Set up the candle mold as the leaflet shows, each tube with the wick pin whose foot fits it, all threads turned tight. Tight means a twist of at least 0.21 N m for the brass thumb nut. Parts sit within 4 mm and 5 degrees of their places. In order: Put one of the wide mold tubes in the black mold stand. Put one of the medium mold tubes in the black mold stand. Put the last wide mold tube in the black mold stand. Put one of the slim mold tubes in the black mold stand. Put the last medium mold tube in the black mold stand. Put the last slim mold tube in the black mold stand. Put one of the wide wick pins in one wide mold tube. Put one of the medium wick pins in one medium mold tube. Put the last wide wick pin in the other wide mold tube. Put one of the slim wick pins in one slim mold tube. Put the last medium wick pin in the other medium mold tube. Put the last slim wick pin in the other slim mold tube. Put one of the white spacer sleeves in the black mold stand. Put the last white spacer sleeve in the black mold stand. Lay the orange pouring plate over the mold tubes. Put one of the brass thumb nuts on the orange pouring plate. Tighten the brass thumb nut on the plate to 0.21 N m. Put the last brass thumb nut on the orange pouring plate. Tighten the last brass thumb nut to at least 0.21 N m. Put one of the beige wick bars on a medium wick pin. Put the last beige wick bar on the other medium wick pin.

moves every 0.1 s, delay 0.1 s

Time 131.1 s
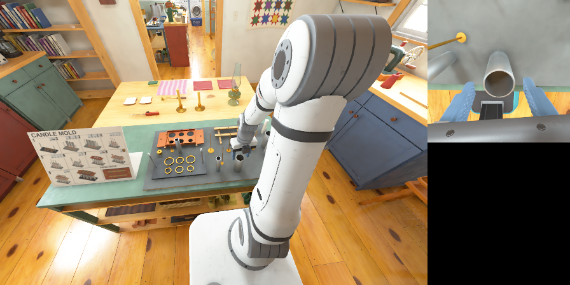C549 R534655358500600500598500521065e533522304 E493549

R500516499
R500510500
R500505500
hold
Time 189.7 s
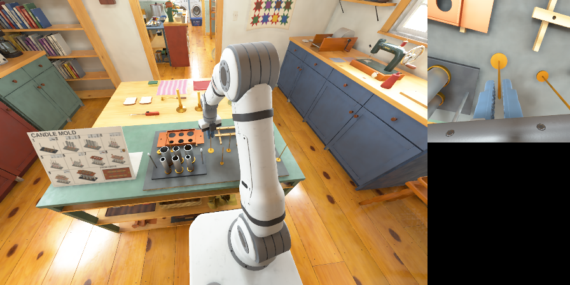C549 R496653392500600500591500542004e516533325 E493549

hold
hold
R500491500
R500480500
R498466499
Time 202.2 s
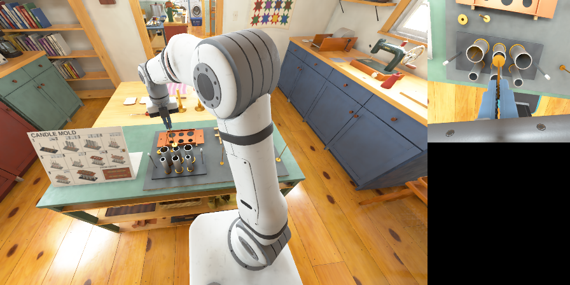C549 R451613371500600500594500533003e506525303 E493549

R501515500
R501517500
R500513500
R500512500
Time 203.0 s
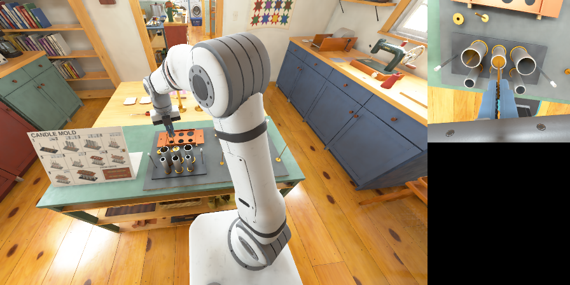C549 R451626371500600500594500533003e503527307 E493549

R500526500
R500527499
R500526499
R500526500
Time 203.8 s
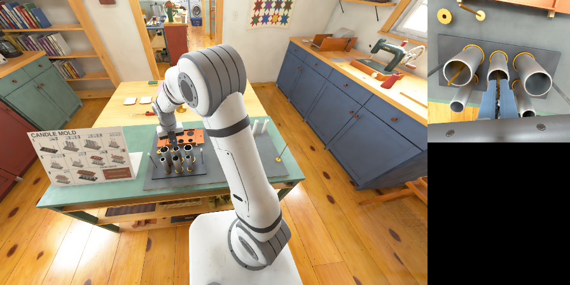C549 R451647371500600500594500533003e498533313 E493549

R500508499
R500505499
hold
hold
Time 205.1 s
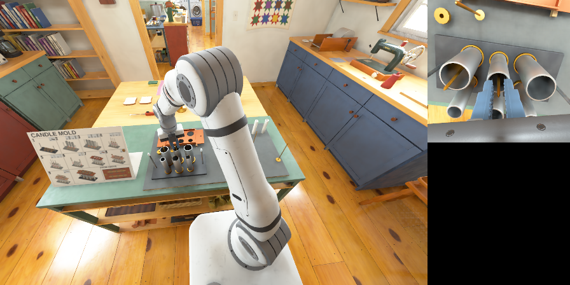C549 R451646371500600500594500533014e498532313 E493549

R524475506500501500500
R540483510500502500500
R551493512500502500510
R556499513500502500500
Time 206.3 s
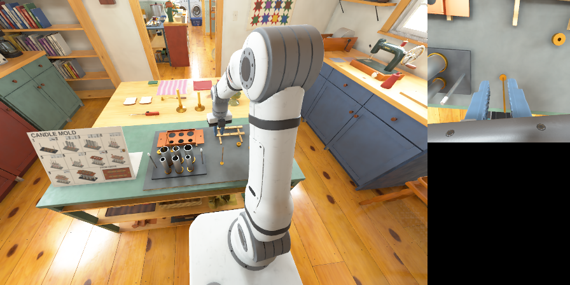C549 R512638386499600500597501526024e526525312 E493549

R557499514500502499500
R557500513500502499500
R556500513500502499500
R556499514501502499500
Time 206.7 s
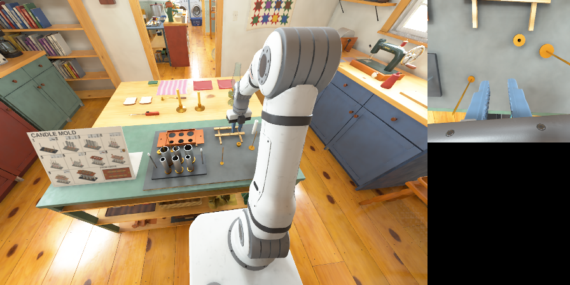C549 R536638391499600500597501523024e534527315 E493549

R556499514500502499500
R552500513500502499500
R545502511500502499500
R529507507
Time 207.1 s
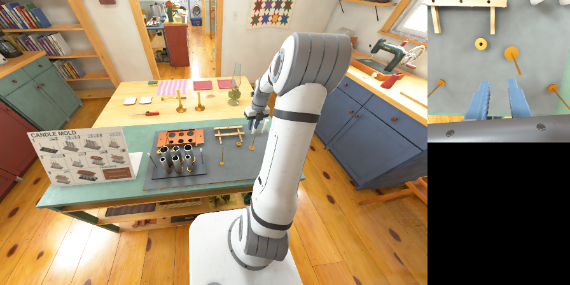C549 R555638396500600500598500520024e540529319 E493549

R515511504
R505509502
hold
hold
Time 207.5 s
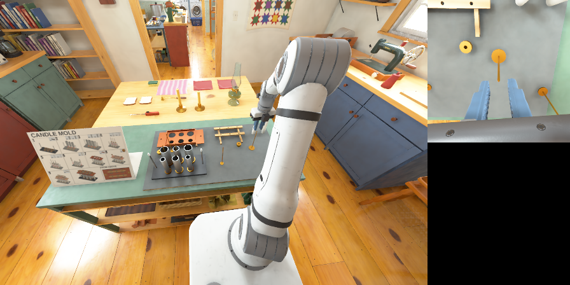C549 R561642397500600500598500520024e544531322 E493549

hold
R499509500
R499518499
R500523499
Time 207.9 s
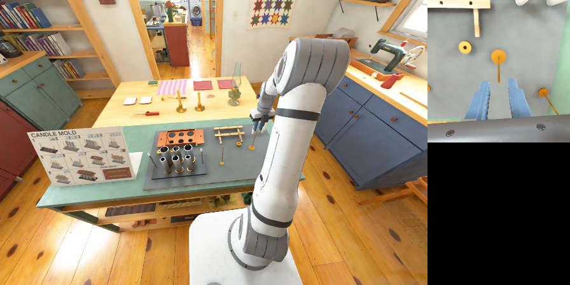C549 R561644397500600500598500520024e544531323 E493549

R500521500
R500516500
R500511500
hold
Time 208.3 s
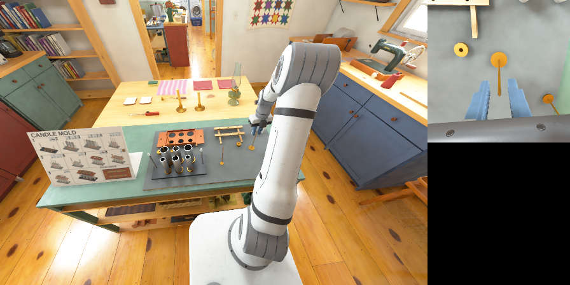C549 R561652397500600500598500520024e545535327 E493549

hold
hold
R500500500500500500476
hold
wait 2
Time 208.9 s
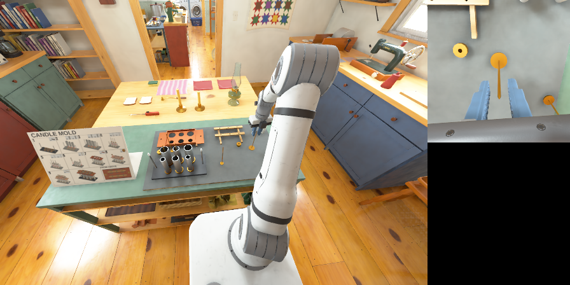C549 R561653397500600500598500520023e545535328 E493549

hold
hold
hold
hold
R499491499
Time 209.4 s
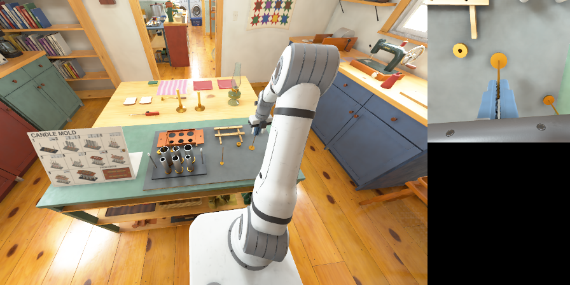C549 R561653397500600500598500520003e545535328 E493549

R497481499
R489471497
R479467494500501500500
R466470491
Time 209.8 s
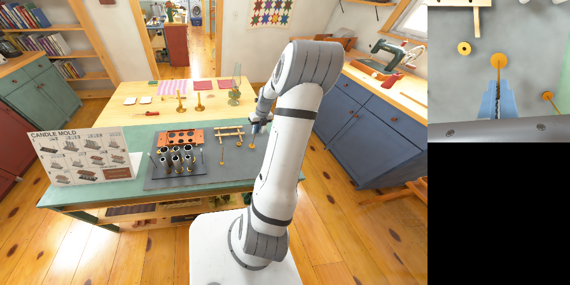C549 R559646397500600500598500520003e543532324 E493549

R456475488500501501500
R451479487500501501500
R450480487
R450480487500501500500
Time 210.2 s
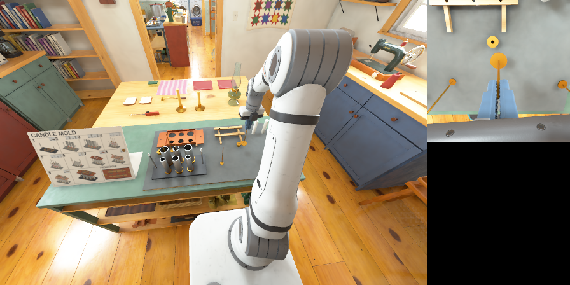C549 R540634392500600500598500518003e534525312 E493549

R451480487
R451480487500501501500
R451480487500501501500
R450480487
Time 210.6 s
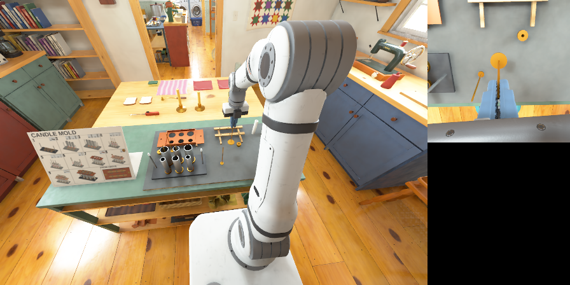C549 R520626387500600500599500516003e528522305 E493549

R450480487500501500500
R450480487
R450480487499502501500
R450480487
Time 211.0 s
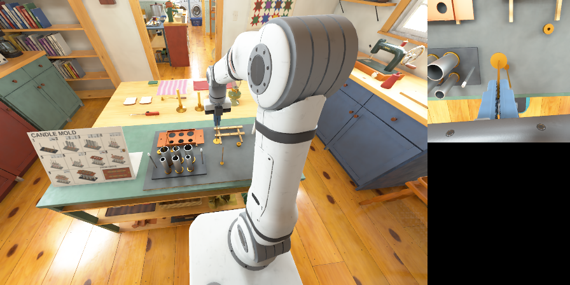C549 R499618381501600501599499515003e523521300 E493549

R451480488500501501500
R451480487
R452482487500501500500
R456492489
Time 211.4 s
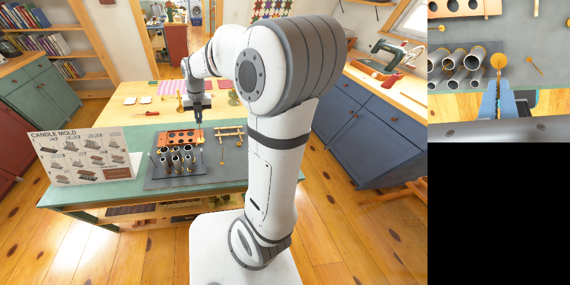C549 R479609376500600501599500514003e518521298 E493549

R464505491
R479513495500501501500
R492514498
R499509500
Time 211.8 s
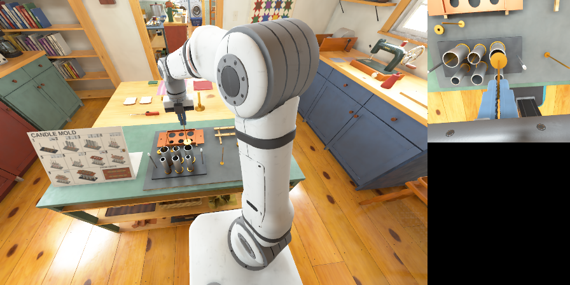C549 R466611373501600500599499512003e514522299 E493549

hold
R500500499
hold
R500501500
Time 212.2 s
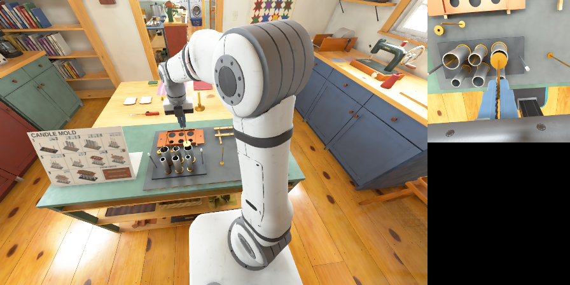C549 R466613373500600500599500512003e514522300 E493549

R501508500
R501515500499500500500
R501516500
R500514500
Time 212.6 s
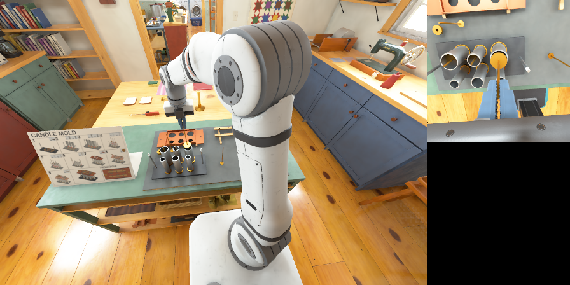C549 R466616373500600500599500512003e513523301 E493549

R500513499
R500514499
R500518500
R500523500
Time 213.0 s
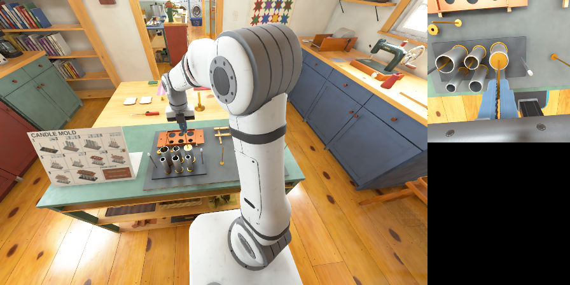C549 R466623373500600500599500512003e511524303 E493549

R500527500
R500527500
R501527500
R501526500
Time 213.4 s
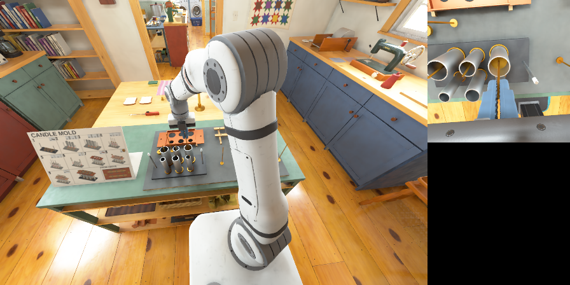C549 R466633373500600499599500512003e509526307 E493549

R500526499
R500525499
R500521500
R500516500
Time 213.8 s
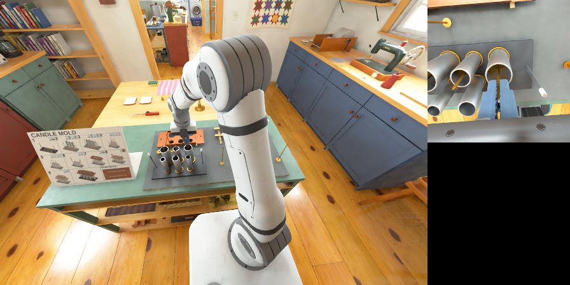C549 R466645373500600500599500512003e506529312 E493549

R500510500
R500507500
R500504500
hold
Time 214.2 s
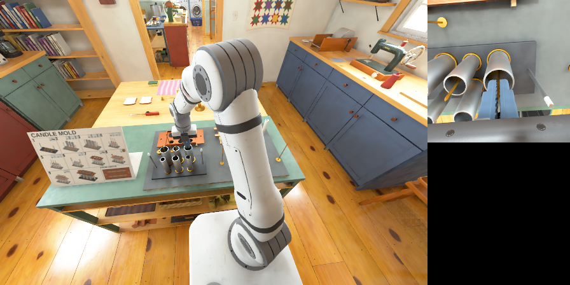C549 R466650373500600499599500512003e505530314 E493549

hold
R500500500500500500511
hold
hold
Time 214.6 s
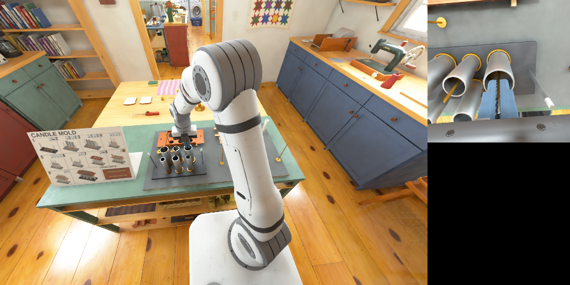C549 R466650373500600499599500512011e505530314 E493549

hold
hold
hold
R500491500
R499482500
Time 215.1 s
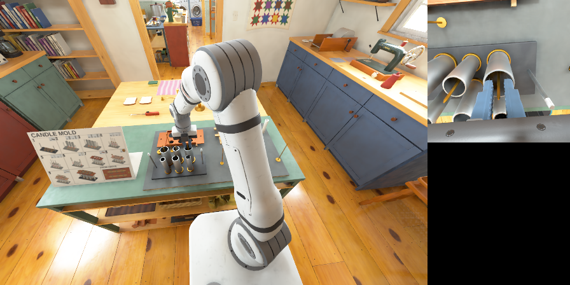C549 R466649373500600499599500512014e505530313 E493549

R492474504500498500500
R483474510500496500500
R470482519500493500500
R460492525500490500510
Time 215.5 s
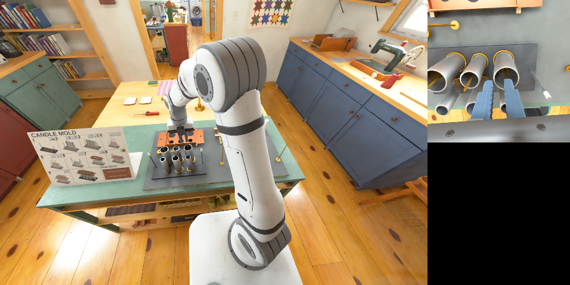C549 R461639376500600500599500516014e505529312 E493549

R454498528500489500500
R453499527501489500500
R458500524501490500500
R465502521500491500500
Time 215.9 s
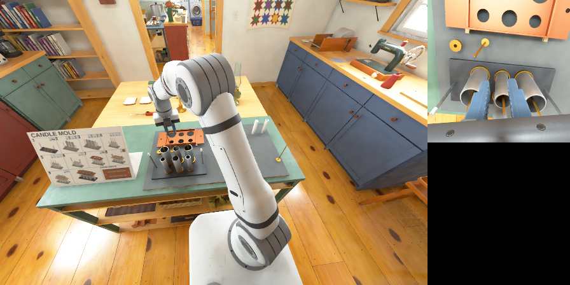C549 R443638387500600500595500531024e495537320 E493549

R477507515500494501500
R488511507
R496508501
hold
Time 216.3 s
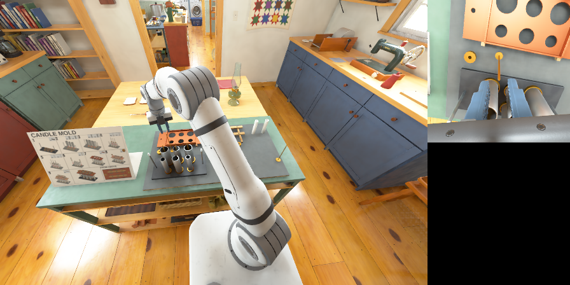C549 R435641392500600500593500538024e488545326 E493549

hold
hold
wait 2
R501508501
R501517501
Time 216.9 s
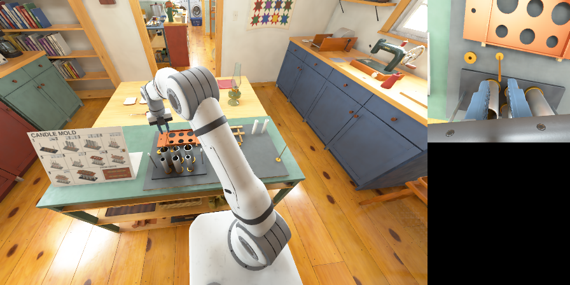C549 R435642392500600500593500537024e488545326 E493549

R500523500
R500521500
R500516499
R500511500
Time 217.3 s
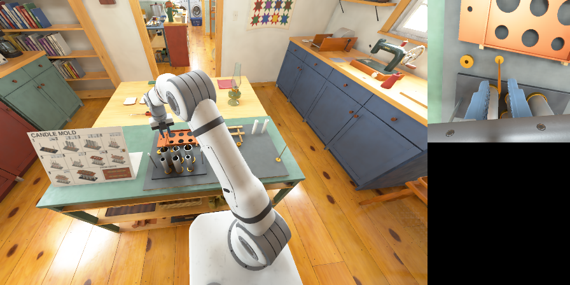C549 R435650392500600500593500537024e486548328 E493549

hold
hold
hold
R501500500500499500476
hold
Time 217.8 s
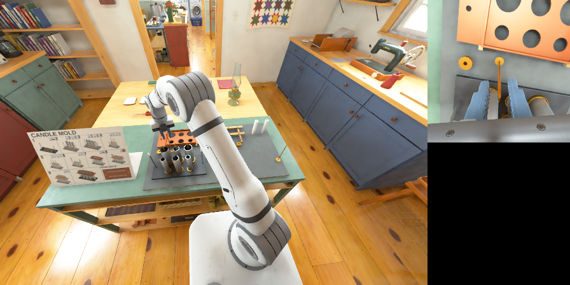C549 R435652392500600500593500538024e486549329 E493549

R500500500
hold
hold
hold
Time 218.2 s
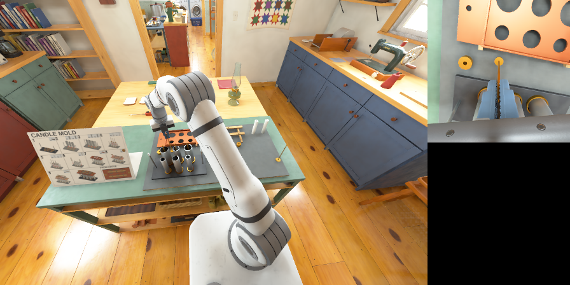C549 R435653392500600500592500538003e486549329 E493549

hold
hold
R500490499
R500480499
R500465500
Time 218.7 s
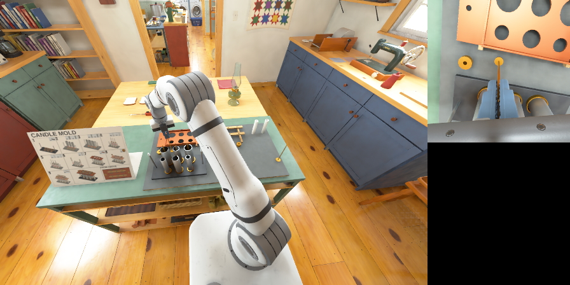C549 R435652392500600500592500538003e486549328 E493549

R500456500
R500448499
R500444498
R501443493500499499500
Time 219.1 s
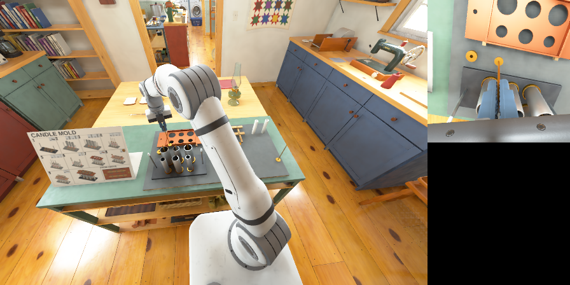C549 R435632392499600500592500538003e490542323 E493549

R501446487500497499500
R501450477500494500500
R502455468500492500500
R503465458500490500500
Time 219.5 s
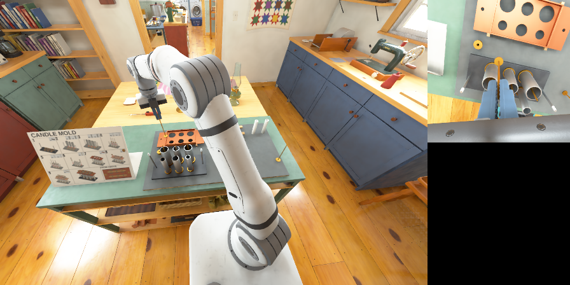C549 R435612387500600500591500542003e494536317 E493549

R503475451500488500500
R503488447499487500500
R503500447499487500500
R502517458499490500500
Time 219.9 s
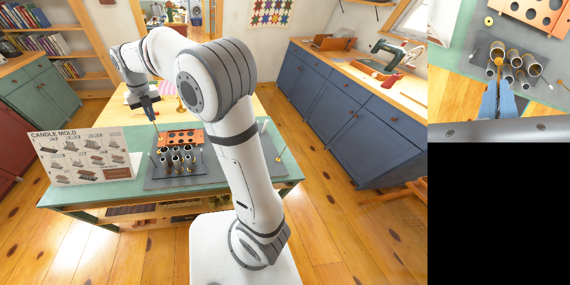C549 R436601368500600501583500556003e501527303 E493549

R502528472500493500500
R501529486
R500521495
R500511499499500500500
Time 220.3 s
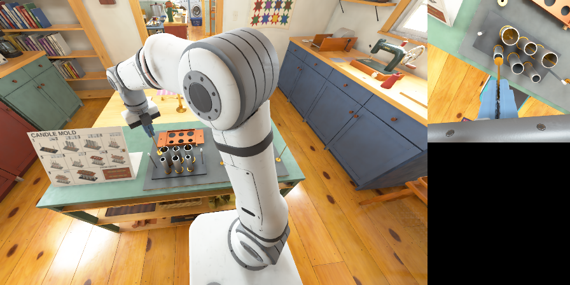C549 R437611354500600501576500565003e504524296 E493549

R500504500
hold
hold
R501507500
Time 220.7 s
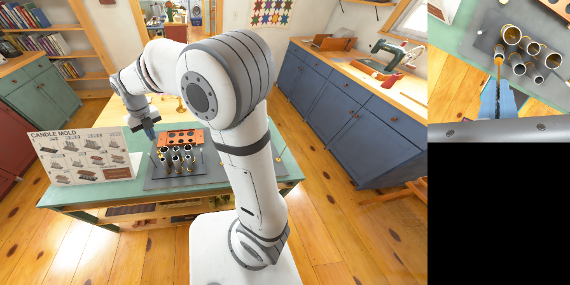C549 R437613354500600500576500565003e503524297 E493549

R501514500
R501516500
R500513500
R500513500
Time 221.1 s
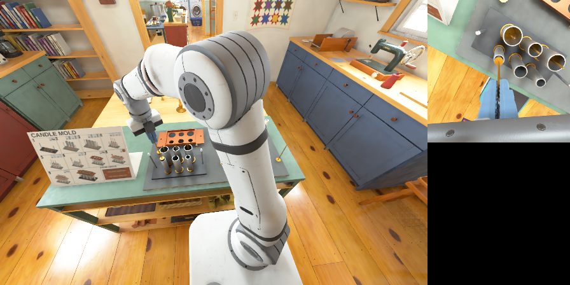C549 R437618354500600500576500565003e502525297 E493549

R500515500
R500519500
R500524500
R500526500
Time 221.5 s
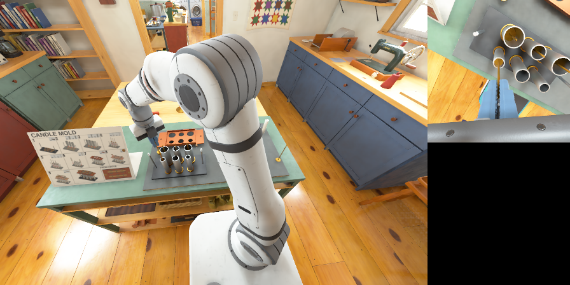C549 R437627354500600500576500565003e500526300 E493549

R500527500
R500526500
R500526500
R500526500
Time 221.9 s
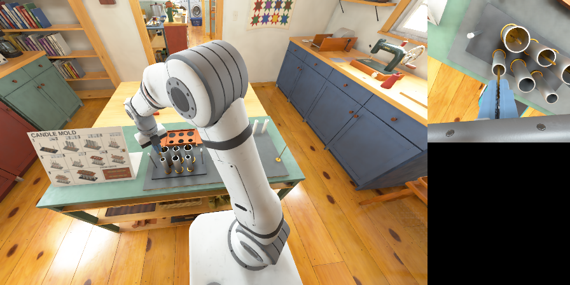C549 R437637354500600500576500565003e497528302 E493549

R501526500
R501521500
R500515500
R500510499
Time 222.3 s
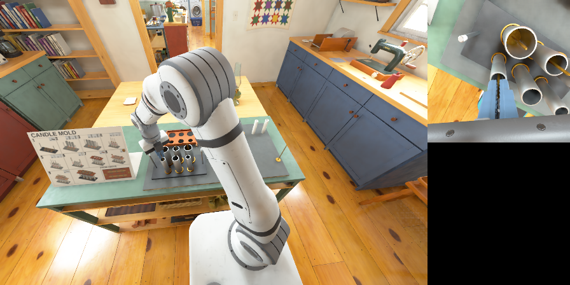C549 R437646354500600500576500565003e493531305 E493549

R500508499
R500504500
hold
hold
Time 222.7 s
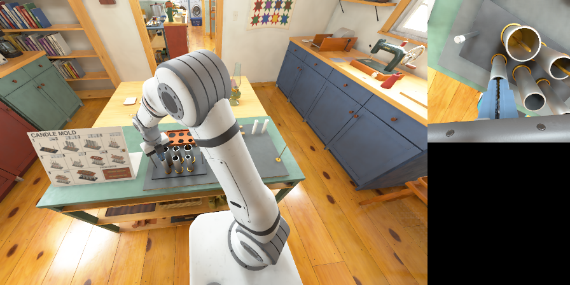C549 R437649354500600500576500565003e492532307 E493549

hold
R500500500500500500511
hold
hold
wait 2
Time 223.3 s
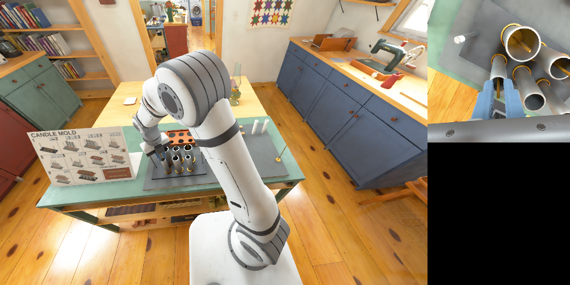C549 R437649354500600500576500565014e492532307 E493549

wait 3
R500490500
R502480500
R512474501
R525475503500501500500
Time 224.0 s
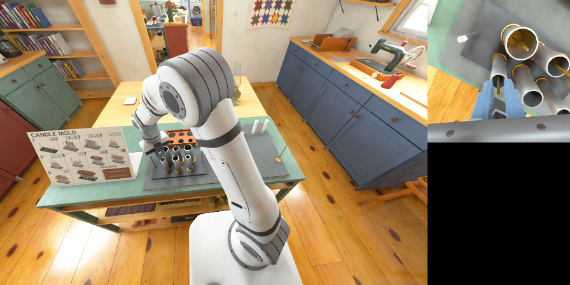C549 R438644354500600500576500565014e495530304 E493549

R540483506500502500500
R551493507500503500510
R557499507500504500500
R558500507500504499500
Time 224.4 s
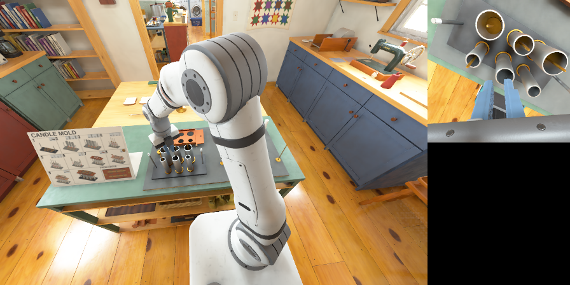C549 R452638356499600500577501563014e504525301 E493549

R558500507500503499500
R557500508500503499500
R558500508500503499500
R558499508500503499500
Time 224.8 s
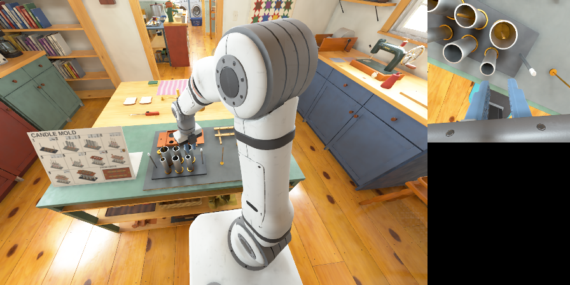C549 R476638359499600500581501559024e515522298 E493549

R558499508500503499500
R558500508500503499500
R558500508500503499500
R557500508501503499500
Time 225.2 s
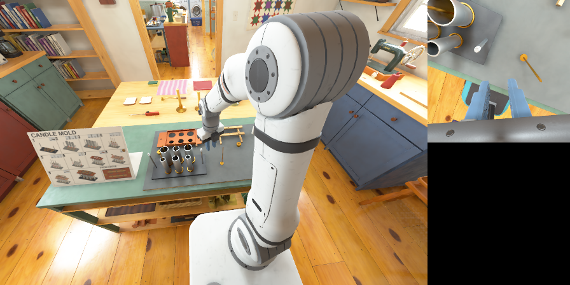C549 R503638363499600499583501555024e526520295 E493549

R557499508501504499500
R558499508500504499500
R559500508500503499500
R558500508500503499500
